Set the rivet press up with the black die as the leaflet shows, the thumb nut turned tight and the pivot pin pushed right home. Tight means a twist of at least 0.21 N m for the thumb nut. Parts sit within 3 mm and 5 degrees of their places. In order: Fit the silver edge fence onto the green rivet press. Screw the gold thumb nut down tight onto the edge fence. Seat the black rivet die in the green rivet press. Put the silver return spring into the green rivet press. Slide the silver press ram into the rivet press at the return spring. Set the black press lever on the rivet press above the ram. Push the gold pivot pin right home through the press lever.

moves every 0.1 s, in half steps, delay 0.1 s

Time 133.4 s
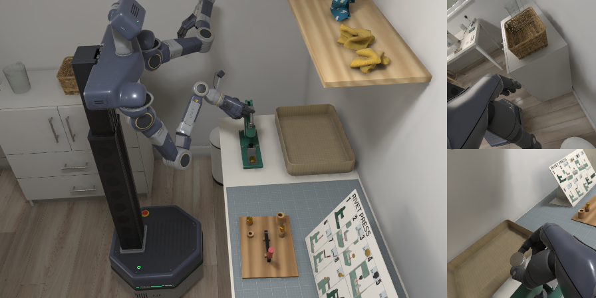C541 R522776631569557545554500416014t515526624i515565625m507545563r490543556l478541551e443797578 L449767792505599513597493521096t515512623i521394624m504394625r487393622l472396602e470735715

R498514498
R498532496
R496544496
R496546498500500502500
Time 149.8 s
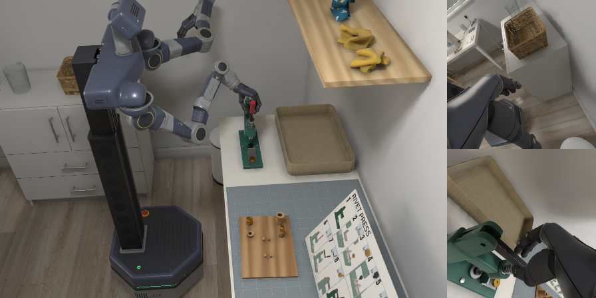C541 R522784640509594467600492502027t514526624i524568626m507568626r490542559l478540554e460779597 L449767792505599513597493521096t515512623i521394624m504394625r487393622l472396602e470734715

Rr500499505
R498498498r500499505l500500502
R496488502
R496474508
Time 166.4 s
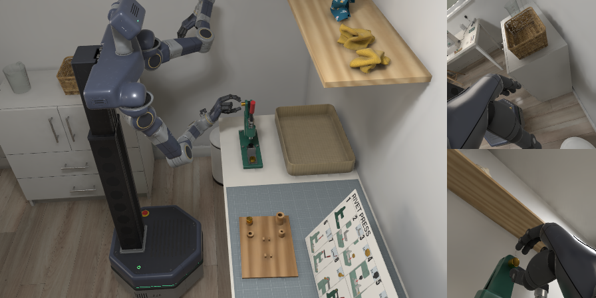C541 R507787658600496504496400500034t515523624i524571625m506572626r490541565l479539559e444796580 L449767792505599513597493521096t515512623i521394624m504394625r487393622l472396602e470734715

R449474479500500498500
R450464469
R452462467
R460468472
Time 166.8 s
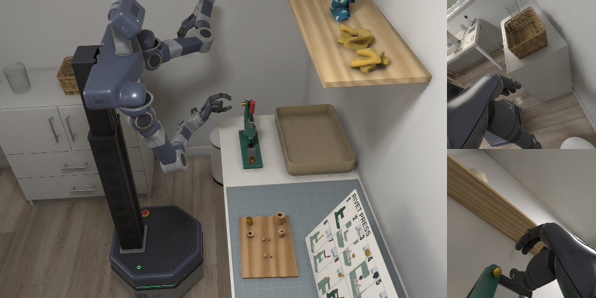C541 R496780652600496504496400500034t515522624i524571625m506572626r490540566l478539559e438800572 L449767792505599513597493521096t515512623i521394624m504394625r487393622l472396602e470734715

R469474478
R483484487
hold
hold
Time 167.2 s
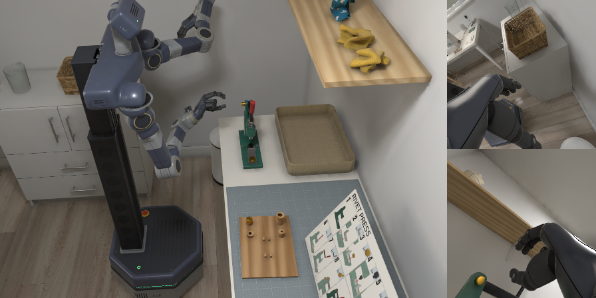C541 R492777649600496504496400500034t515523624i524571625m506572626r490540566l478539559e434801568 L449767792505599513597493521096t515512623i521394624m504394625r487393622l472396602e470734715

hold
hold
R496498498
hold
hold
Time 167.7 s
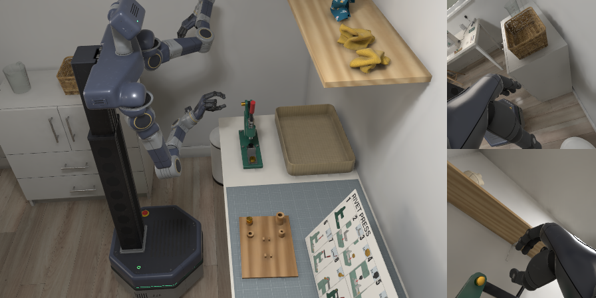C541 R492777649600495504495400500034t515523624i524571625m506572626r490540566l478539559e434801569 L449767792505599513597493521096t515512623i521394624m504394625r487393622l472396602e470734715

hold
hold
hold
hold
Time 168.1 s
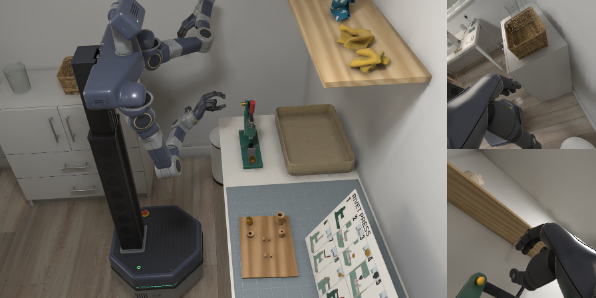C541 R492777650600495504495400500034t515523624i524571625m506572626r490540566l478539559e434801569 L449767792505599513597493521096t515512623i521394624m504394625r487393622l472396602e470734715

hold
hold
hold
hold
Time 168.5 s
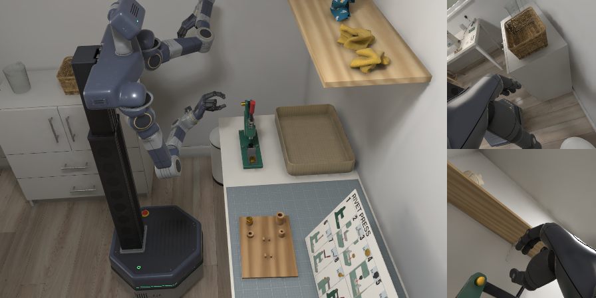C541 R492777649600495504495400500034t515523624i524571625m506572626r490540566l478539559e434801569 L449767792505599513597493521096t515512623i521394624m504394625r487393622l472396602e470734715

done
